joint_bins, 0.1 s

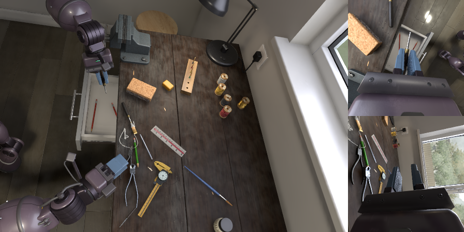R joints 54 14 -16 86 -102 33 -142, 774 31 906, 54 84 0, 0 0 100, 26. L joints 32 73 -15 115 72 -65 155, 617 347 844, 34 -29 -89, -85 -49 -17, 11. Torso joints 144. Camera 797 -231 1639, 11 54 -83, 95 18 25

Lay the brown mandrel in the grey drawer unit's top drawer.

128 128 128 128 128 128 128 70 125 121 123 122 121 134 124 1 128
